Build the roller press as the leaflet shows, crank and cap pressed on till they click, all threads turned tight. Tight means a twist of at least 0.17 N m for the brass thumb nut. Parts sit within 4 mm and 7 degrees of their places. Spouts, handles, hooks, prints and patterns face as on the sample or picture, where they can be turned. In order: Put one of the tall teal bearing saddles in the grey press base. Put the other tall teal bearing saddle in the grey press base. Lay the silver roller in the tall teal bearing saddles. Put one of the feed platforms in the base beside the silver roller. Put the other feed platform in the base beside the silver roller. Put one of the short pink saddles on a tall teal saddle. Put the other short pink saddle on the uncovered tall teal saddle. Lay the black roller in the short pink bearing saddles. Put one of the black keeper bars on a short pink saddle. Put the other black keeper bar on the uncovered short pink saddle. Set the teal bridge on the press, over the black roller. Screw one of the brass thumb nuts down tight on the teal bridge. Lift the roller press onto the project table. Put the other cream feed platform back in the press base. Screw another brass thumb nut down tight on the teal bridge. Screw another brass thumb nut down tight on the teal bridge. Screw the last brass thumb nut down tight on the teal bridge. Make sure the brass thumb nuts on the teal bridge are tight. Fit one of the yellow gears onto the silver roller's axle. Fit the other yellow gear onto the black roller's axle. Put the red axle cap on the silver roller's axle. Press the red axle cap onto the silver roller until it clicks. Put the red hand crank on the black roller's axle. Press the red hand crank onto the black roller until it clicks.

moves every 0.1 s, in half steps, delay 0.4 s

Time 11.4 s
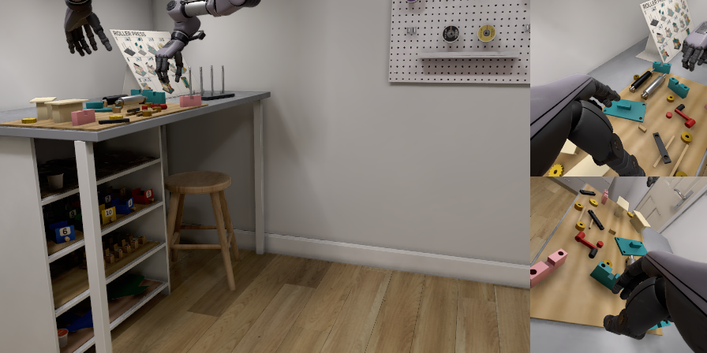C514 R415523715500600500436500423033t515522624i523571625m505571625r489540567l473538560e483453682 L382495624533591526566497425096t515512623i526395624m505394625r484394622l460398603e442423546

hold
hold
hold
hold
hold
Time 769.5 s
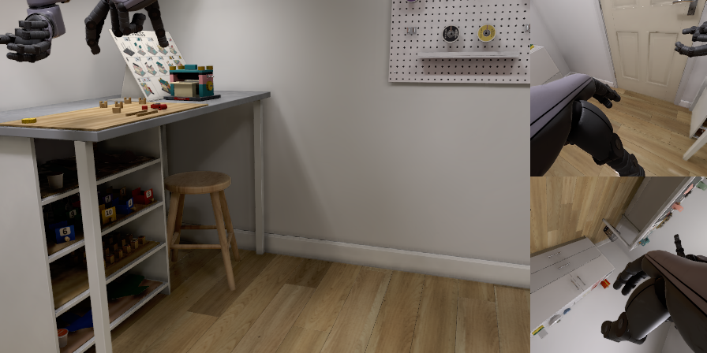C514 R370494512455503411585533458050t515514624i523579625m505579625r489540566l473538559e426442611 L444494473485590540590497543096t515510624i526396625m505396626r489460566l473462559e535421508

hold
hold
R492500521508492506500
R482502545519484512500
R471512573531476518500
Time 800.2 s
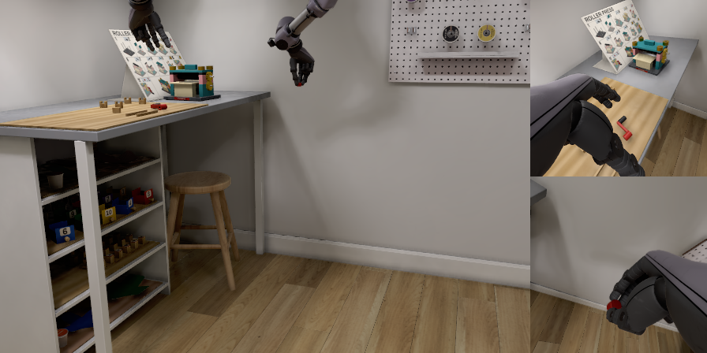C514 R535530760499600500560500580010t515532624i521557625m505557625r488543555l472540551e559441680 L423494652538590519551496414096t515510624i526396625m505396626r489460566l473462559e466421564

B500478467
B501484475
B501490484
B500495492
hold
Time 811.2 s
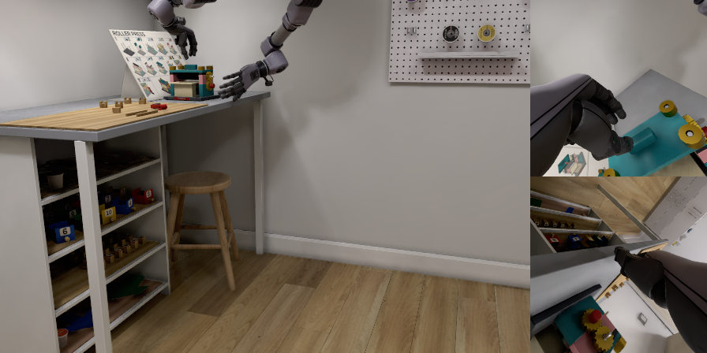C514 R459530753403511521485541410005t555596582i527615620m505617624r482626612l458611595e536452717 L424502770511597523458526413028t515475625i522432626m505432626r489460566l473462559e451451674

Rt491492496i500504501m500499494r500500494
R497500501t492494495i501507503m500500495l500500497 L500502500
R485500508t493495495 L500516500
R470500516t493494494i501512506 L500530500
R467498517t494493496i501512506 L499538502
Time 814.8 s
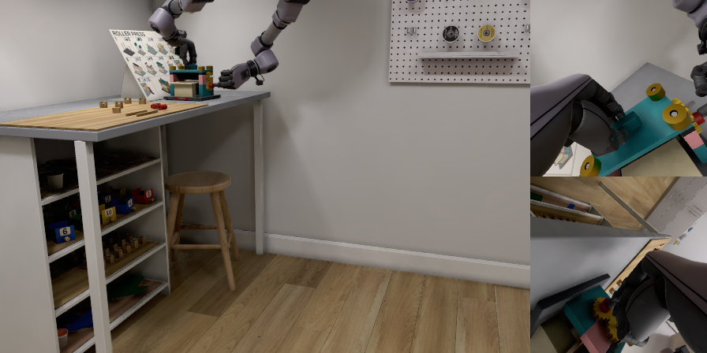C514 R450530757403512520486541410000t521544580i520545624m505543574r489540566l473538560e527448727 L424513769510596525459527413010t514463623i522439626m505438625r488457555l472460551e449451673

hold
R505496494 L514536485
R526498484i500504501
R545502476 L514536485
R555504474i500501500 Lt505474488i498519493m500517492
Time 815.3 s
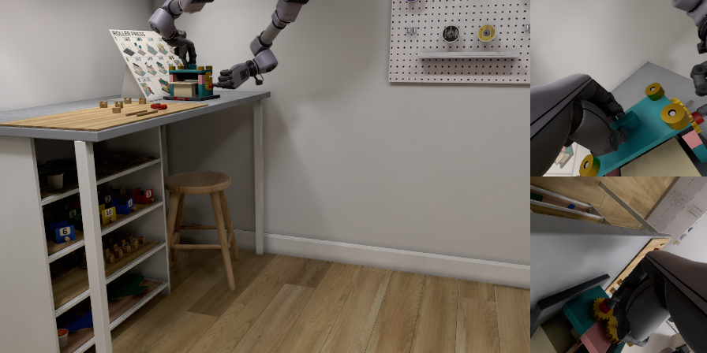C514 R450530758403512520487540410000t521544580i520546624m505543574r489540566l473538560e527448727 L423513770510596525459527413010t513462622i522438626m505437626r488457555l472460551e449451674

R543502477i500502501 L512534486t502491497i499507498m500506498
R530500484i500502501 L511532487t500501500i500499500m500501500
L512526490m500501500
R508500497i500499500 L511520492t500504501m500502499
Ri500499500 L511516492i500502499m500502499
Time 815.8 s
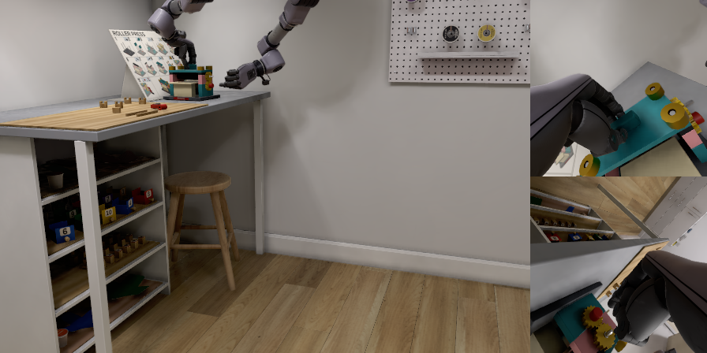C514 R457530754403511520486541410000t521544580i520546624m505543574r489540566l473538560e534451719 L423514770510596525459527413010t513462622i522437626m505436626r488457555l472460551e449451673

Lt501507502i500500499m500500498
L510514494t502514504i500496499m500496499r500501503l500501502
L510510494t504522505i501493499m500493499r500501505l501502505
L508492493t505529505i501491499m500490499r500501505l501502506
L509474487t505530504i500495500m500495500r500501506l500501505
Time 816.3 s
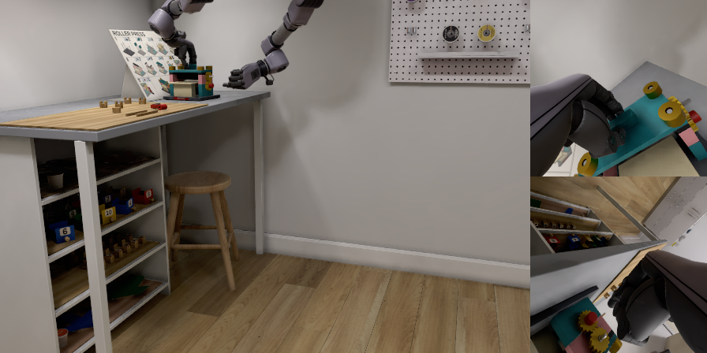C514 R460530753403511520486541410000t521544580i520547624m505543574r489540566l473538560e537452716 L423514769510597524459526413012t512460620i522433626m505433627r488457555l472460551e449451673

L508464466496494496500t503525501m500499500r500501505l500500504
L509460446495488493500t500505500r500501504
L515472420492484489500t498492500
L519484407489480486500t498488500
L519490402489478486500
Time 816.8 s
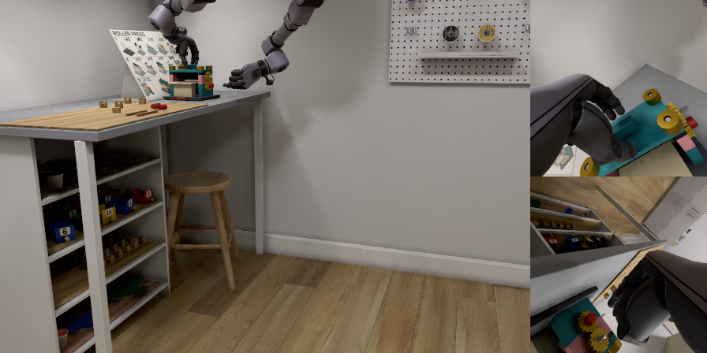C514 R460530752403511520486541410000t521544580i520547624m505543574r489540566l473538560e537452716 L425510767511597523459526412050t517489625i523424625m505423625r489459563l473462558e450451672

L519490398489478486500
L519492398489478486500
L518492400489478486500t499499500
L517490402489480486500
L517490402489480486500
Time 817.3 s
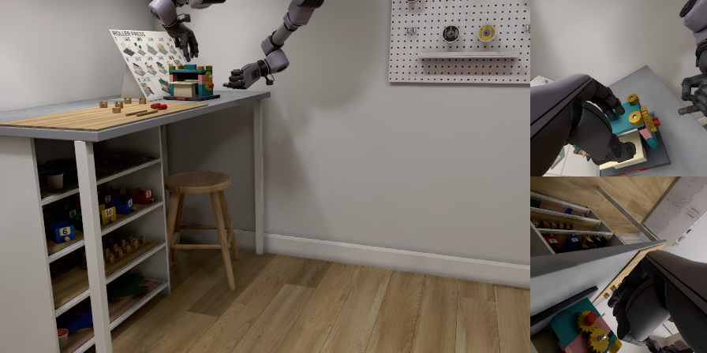C514 R460530752403511520486541410000t521544580i520547624m505543574r489540566l473538560e537452716 L429503745518597518478522405043t516482625i523424626m505424625r489460566l473462559e460453652

L518490400487478485500
L518490400489478486500
L517492402489480486500
L518492404489480486500
L517490410490480488500
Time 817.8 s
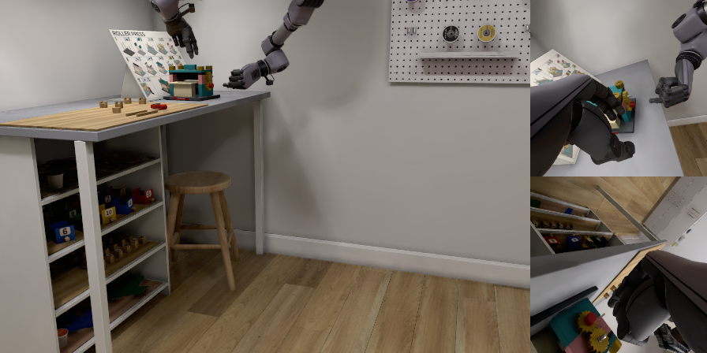C514 R460530752403511520486541410000t521544580i520547624m505543574r489540566l473538560e537452716 L435500717527595513500513401042t515481625i523424626m505424625r489460566l473462559e466448626

L516492419492482489500
L512496435492486489500
L510498444493488492500
L507500463496492496500
L505502476497496496500
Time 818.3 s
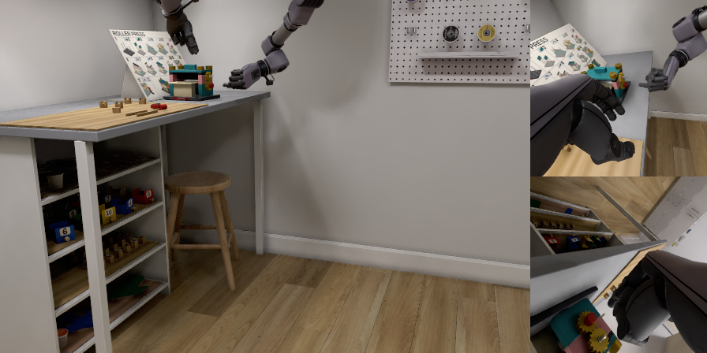C514 R460530752403511520486541410000t521544580i520547624m505543574r489540566l473538560e537452716 L440497692537593510520503402042t515481625i523424626m505424625r489460566l473462559e467433599

L502500487
L500500496
hold
hold
Ri500501500
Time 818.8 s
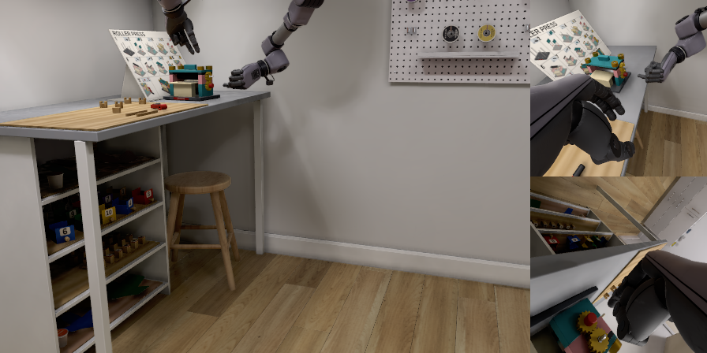C514 R460530752403511520486541410000t521544580i520547624m505543574r489540566l473538560e537452716 L442497681541591509528497404042t515481625i523424626m505424625r489460566l473462559e464422587

Rt500500508i501509503m500500504
Rt498491529i503528505m500505522
Rt496467542i504545502m500529543
Rt495449532i504543498m500552543
Rt497456513m500554525
Rt498474500i502518496m500532506
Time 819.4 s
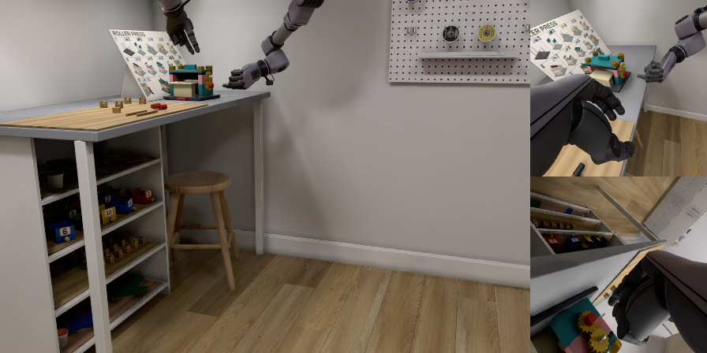C514 R460530752403511520486541410000t521544586i521553627m505543578r489540566l473538560e537452716 L442497681541591509528497404042t515481625i523424626m505424625r489460566l473462559e464421587

Rt499489498m500515500
hold
hold
R511490505505492498500t500502501i500499501m500498500
R522480511515482496500t500505502i500495501m500494500
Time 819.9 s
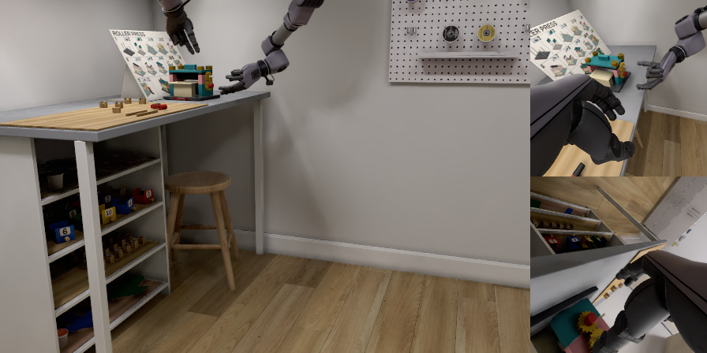C514 R460530752403511520486541410096t515490624i526603625m505602625r489540566l473538560e537452716 L442497681541591509528497404042t515481625i523424626m505424625r489460566l473462559e464421587

R542476519527468491500t500508501i499492500m500491499
R556476523537456489500t500510501i499491500m500490500
R562476528542450487500t500510500i499490500m500490500
R564476529544448488500t500511500i499490500m500490500
R561478526544450488500t500510500i499490500m500489500
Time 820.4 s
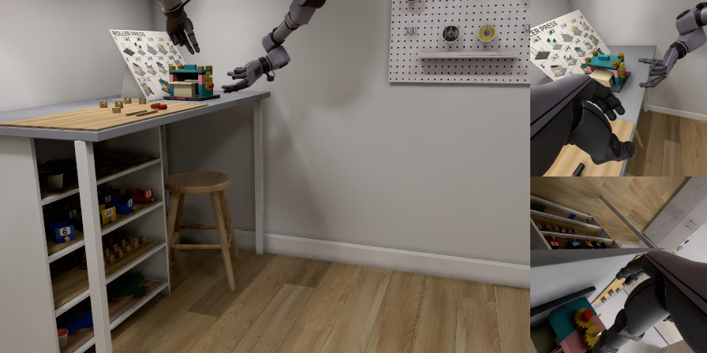C514 R464527753401512512495548412094t515492624i525600626m505601626r489540566l473538560e538452715 L442497681541591509528497404042t515481625i523424626m505424625r489460566l473462559e464421587

R563478526544450488500t500511500i499490500m500489500
R561478526542450487500t500510500i499490500m500489500
R559478525542448487500t500510500i499494500m500490500
R559476525542448487500t500508500i500495500m500495500
R558476522542448487500t500503500i500496500m500497500
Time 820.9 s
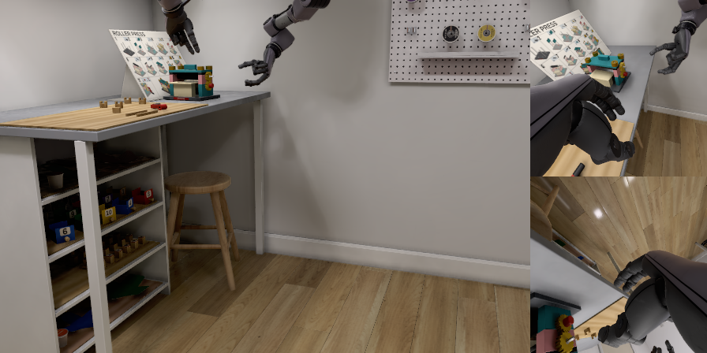C514 R480521759407526475536575445061t515508625i524584626m505584625r489540566l473538560e542453715 L442497681541591509528497404042t515481625i523424626m505424625r489460566l473462559e464421587

R560476523545448486500t500499500i500499500m500499500
R558478522545448486500t500506499i500495499m500495499r500500499l500500499
R557478519544448488500t500501500i500499500m500499500r500499500l500499500
R556478518542448487500t500505499i500497499m500498499r500499500l500500499
R558478518542448487500t500499500i500501500m500502500r500500501l500500501
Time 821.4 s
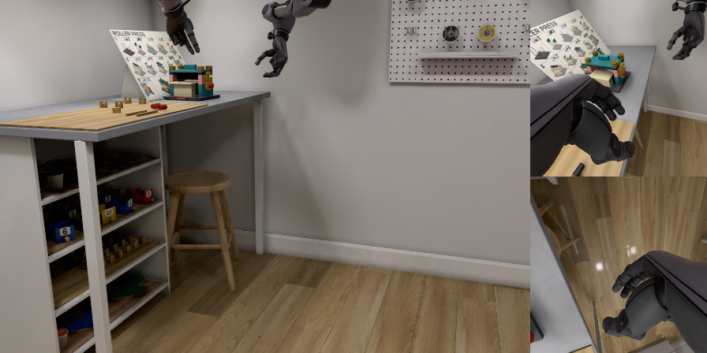C514 R497516765430551450559581499039t515520625i523573626m505573625r489540566l473538560e543453713 L442497681541591509528497404042t515481625i523424626m505424625r489460566l473462559e464421587

R560476518545448486500
R559478516542450487500
R557480515542450487500
R559480516544448488500
R558480513544450488500
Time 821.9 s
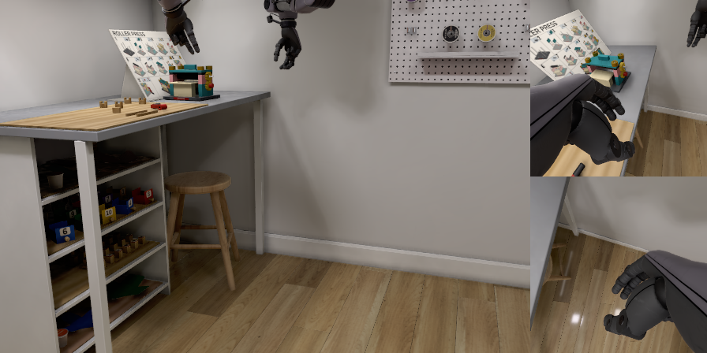C514 R514511771462578450553563557034t515523624i523571625m505571625r489540566l473537559e545453703 L442497681541591509528497404042t515481625i523424626m505424625r489460566l473462559e464422587

R555482511539454488500
R548486510534460490500
R541492511529466492500
R534498508525472494500
R522500504518482495500
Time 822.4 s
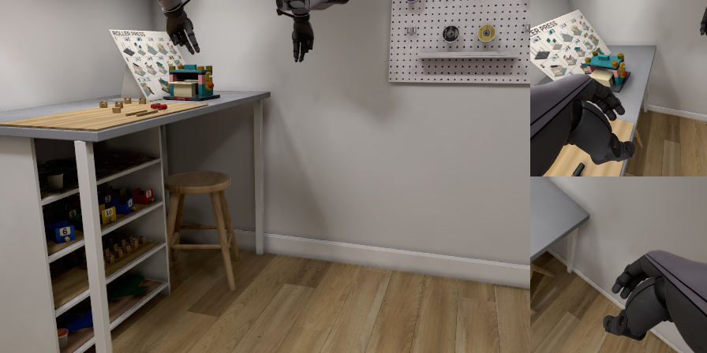C514 R531506776491596474522527594036t515522624i523572625m505572625r489540567l473537560e556451689 L442497681541591509528497404042t515481625i523424626m505424625r489460566l473462559e464422587

R515500501511488496500
hold
hold
hold
hold
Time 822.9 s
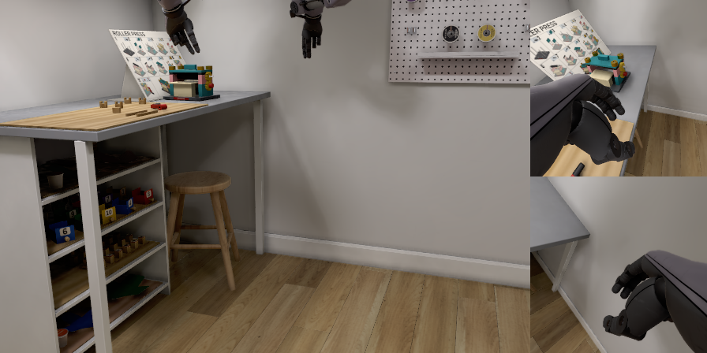C514 R541504779501600495497505600036t515522624i523572625m505572625r489540567l473537560e570447682 L442497681541591509528497404042t515481625i523424626m505424625r489460566l473462559e464421587

B499504505
B497509514
B495516525
B493523534
B491529544
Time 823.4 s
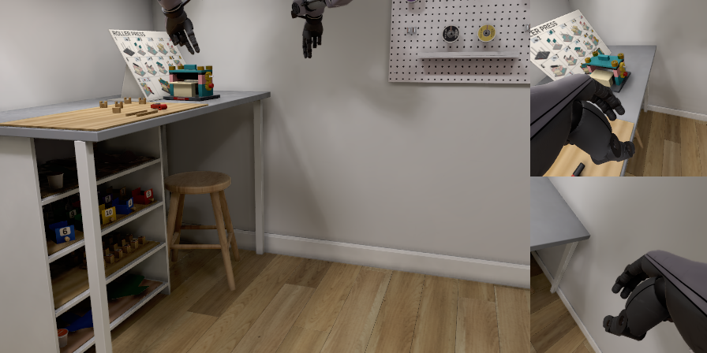C514 R541504779502600497496504600036t515522624i523572625m505572625r489540567l473537560e572446681 L442497681541591509528497404042t515481625i523424626m505424625r489460566l473462559e464421587

B489534553
B487539560
B485543567
B483547573
B482549576
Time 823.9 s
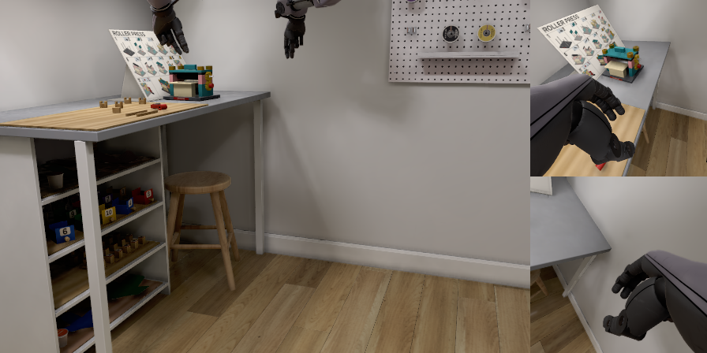C514 R520504774502600497484504599036t515522624i523572625m505572625r489540567l473537560e564446681 L434497664540591514539497408042t515481625i523424626m505424625r489460566l473462559e466421576

B482551579
B482552581
B481552581
B481552582
B481550579
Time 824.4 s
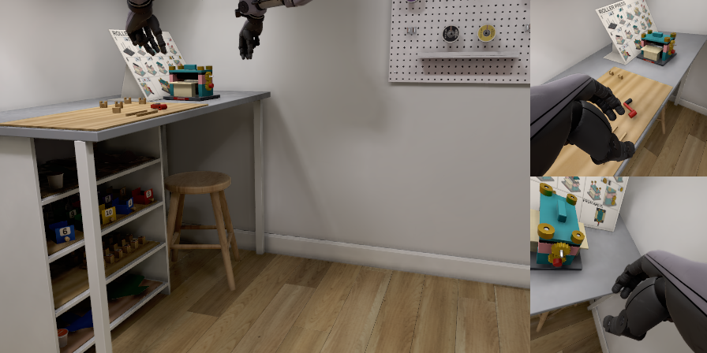C514 R477504754503600497459504591036t515522624i523572625m505572625r489540567l473537560e544446676 L422497626535591524562497422042t515481625i523424626m505424625r489460566l473462559e475421550

B483548576
B485544568
B486541564
R500500500499500502500 B487537556
B489531549
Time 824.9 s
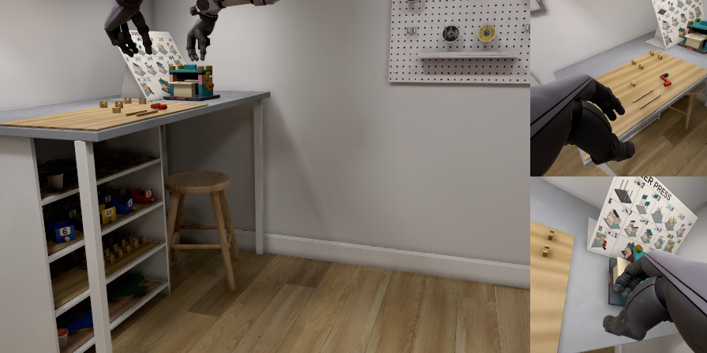C514 R436504719504600498434504575036t515522624i523572625m505572625r489540567l473537560e523446664 L421497580526591533582497443042t515481625i523424626m505424625r489460566l473462559e495421523

B492526540
B494520531
B496513521
B498507511
hold
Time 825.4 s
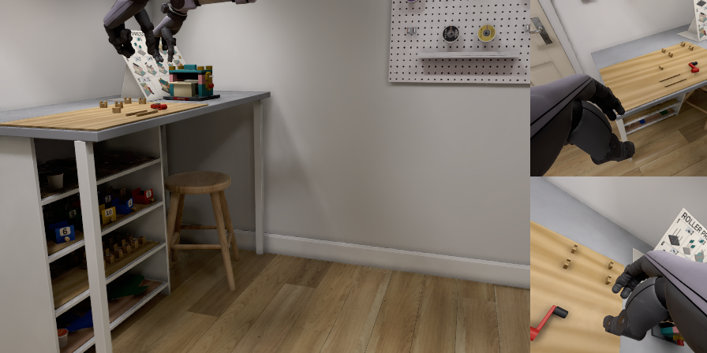C514 R414504687503600499419503559036t515522624i523572625m505572625r489540567l473537560e510446651 L430497548518591538593497462042t515481625i523424626m505424625r489460566l473462559e515421508

hold
hold
hold
R500502500
R500518500
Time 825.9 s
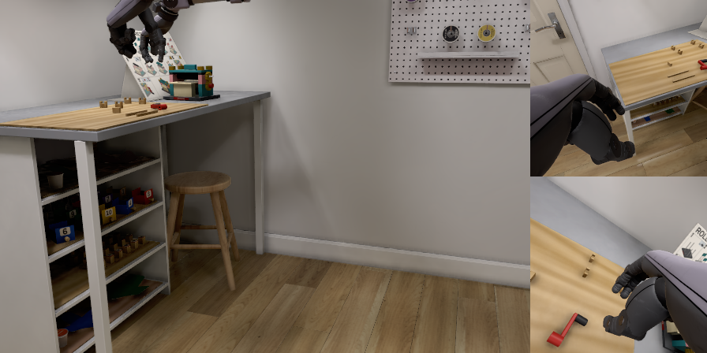C514 R409504678503600499416503554036t515522624i523572625m505572625r489540567l473537560e507446647 L432497540516591539594497467042t515481625i523424626m505424625r489460566l473462559e521421504

R499536497
R498558495
R498574495500498500500
R499576497
R499568497
R499554497
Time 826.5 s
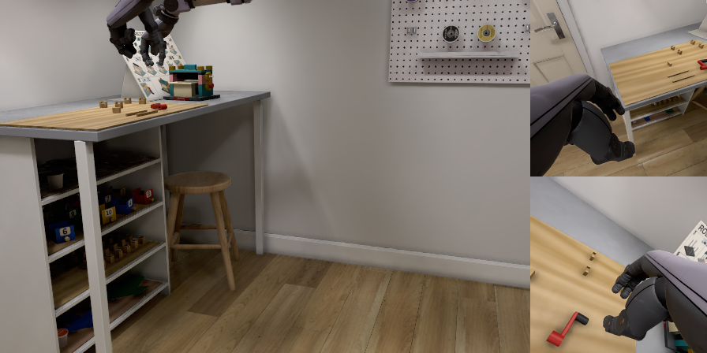C514 R409508678503600499416503554036t515522624i523572625m505572625r489540567l473537560e506446646 L432497541516591539594497467042t515481625i523424626m505424625r489460566l473462559e521422504

R500544496
R499532497
R500518500500498500500
R500508500
hold
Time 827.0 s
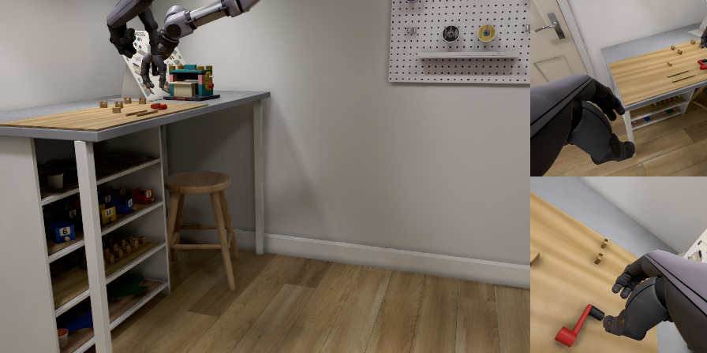C514 R409526677504600499416504554036t515522624i523572625m505572625r489540567l473537560e501448644 L432497541516591539594497467042t515481625i523424626m505424625r489460566l473462559e521421504

hold
hold
hold
hold
R502516501501502503500
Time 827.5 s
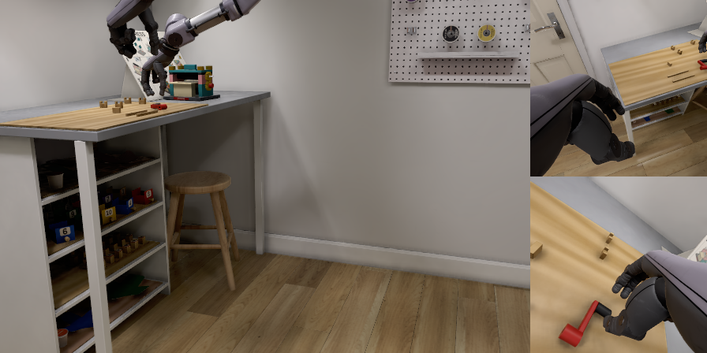C514 R409531677504600499415504553036t515521624i523572625m505572625r489540567l473537560e499449644 L432497541516591539594497467042t515481625i523424626m505424625r489460566l473462559e521421504

R504532502
R503540499501502503500
R502538501501502503500t500502500i500499500m500499500
R503530499t500505500i500496500m500496500
R502518501499500502500
R500508500t500504500i500496500m500496500
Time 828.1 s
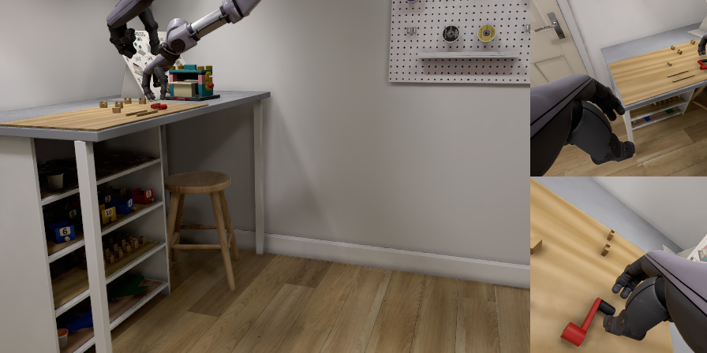C514 R409535677502600499416502554036t515521624i523572625m505572625r489540567l473537560e498449644 L433497541516591539594497467042t515481625i523424626m505424625r489460566l473462559e521421504

Rt500504500i500496500m500496500
Ri500496500m500496500
Rt500504500i500495500m500496500
Rt500504500i500495500m500496500
Rt500504500i500495500m500496500
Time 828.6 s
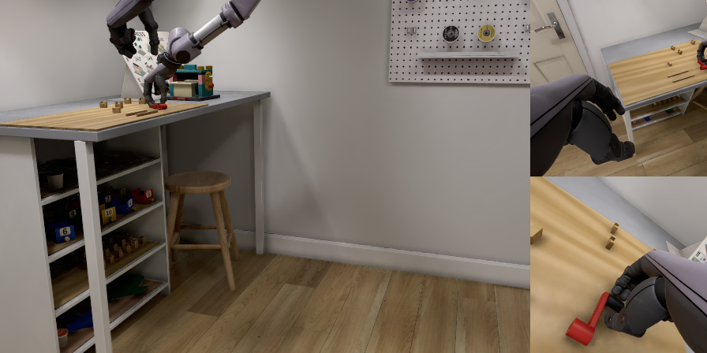C514 R409541677501600499416501554026t515527624i522567625m505568625r489540567l473537560e496450645 L432497541516591539594497467042t515481625i523424626m505424625r489460566l473462559e521421504

Rt500504500i500495500m500496500
Rt500499500i500499500m500496501
Rt500502499i500498499m500501500
Rt501509497i500495498m500498498r500500498l500500498
R502502501t501517495i499492498m500495497r500500497l500500497
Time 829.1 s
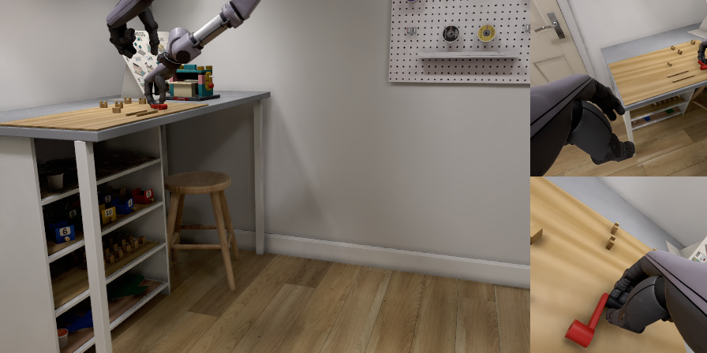C514 R409541677501600499416501554014t515532624i522561626m505562625r489540567l473537560e496450645 L432497541516591539594497467042t515481625i523424626m505424625r489460566l473462559e521421504

Rt502519494i499491497m500492497r500500497
Ri499491497m500492497r500500497l500500497
Ri499490497r500500497
Rr500500497l500500498
Rr500500497l500500498
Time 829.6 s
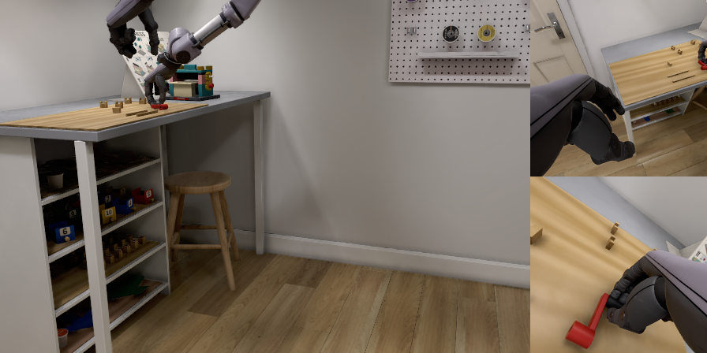C514 R409541677500600499416501554012t515533624i522560625m505560625r489540564l473538558e496450645 L432497541516591539594497467042t515481625i523424626m505424625r489460566l473462559e521421504

R502492501
R502476501r500501497l500501498
R501454507496512498500
R506436519489532495500
R511428528485548490500r500501499l500501498
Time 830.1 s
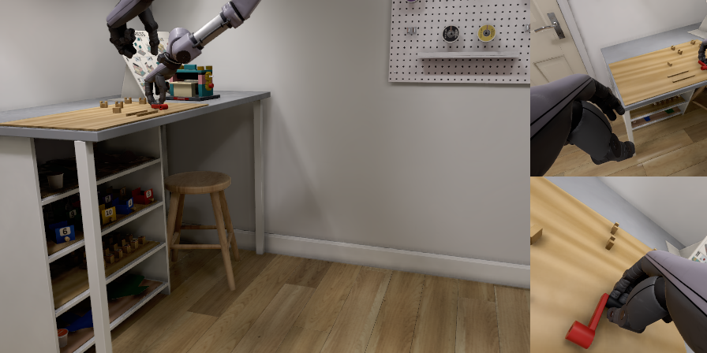C514 R410541677501600499416501554011t515533624i522560626m505560625r489540559l473538554e496450645 L432497541516591539594497467042t515481625i523424626m505424625r489460566l473462559e521421504

R514428531481554488500
R514428531479556488500
R515430532479554488500r500501499l500501499
R514432531481554488500
R514438529484550488500
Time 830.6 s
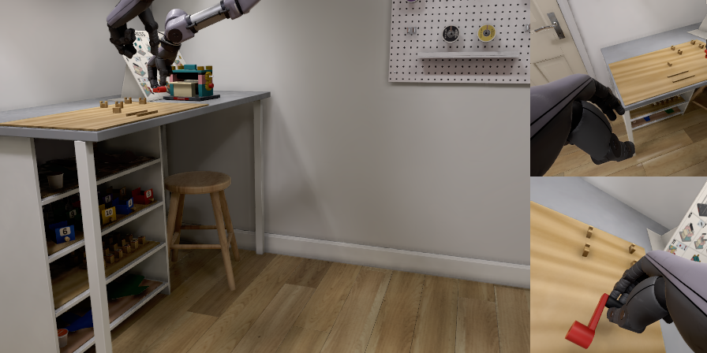C514 R412526681504599490433510573011t515533624i522560626m505560625r488541557l473539552e500449646 L432497541516591539594497467042t515481625i523424626m505424625r489460566l473462559e521421504

R512448526486542488500
R509460522488534492500
R505474516489526495500
R504488511494518495500
R502498505497510496500
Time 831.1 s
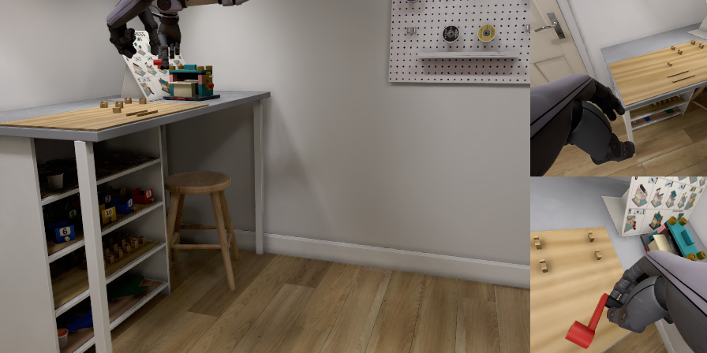C514 R416508688504596471475529592011t515533624i522560626m505560625r488543556l472540550e500447658 L432497541516591539594497467042t515481625i523424626m505424625r489460566l473462559e521421504

hold
hold
hold
hold
hold
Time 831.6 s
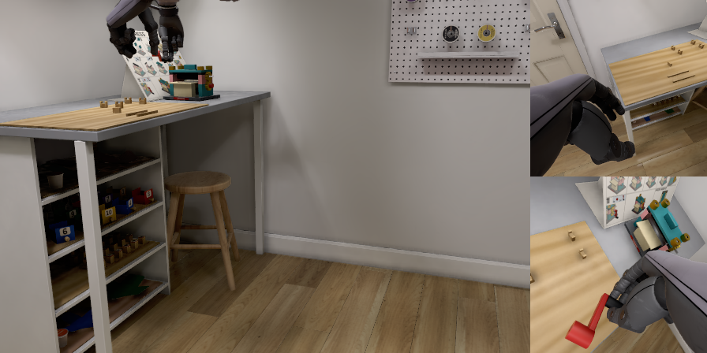C514 R417504691502593464494536593011t515534624i522560626m505560625r488543556l472540550e498445667 L432497541516591539594497467042t515481625i523424626m505424625r489460566l473462559e521421504

B501497496
B505490486
B511480472
B517470458
B521462446
B524454435
B526450430
B527447426
